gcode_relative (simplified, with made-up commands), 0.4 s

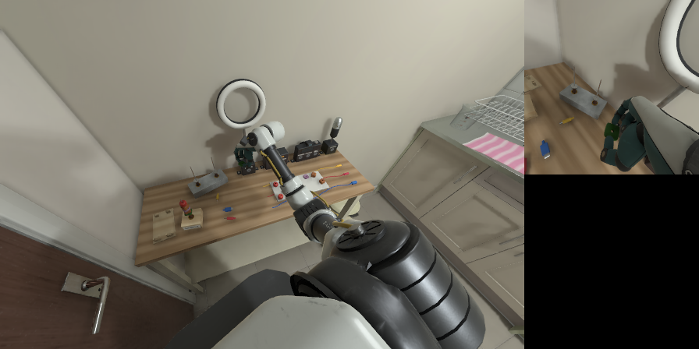R 550 -297 163, -5 31 -95, 100 9 -2, 13, tips 17 27 107, 17 65 108, 6 45 63, -10 43 56, -22 42 51. Base. Head -36 47. Camera 56 -52 697, 55 -39 -74, -59 -81 0

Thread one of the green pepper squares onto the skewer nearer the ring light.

G91 G1 X60.5 Y64.1 Z15.8 A-1.7 B-0.9 C-5.4 S0.0
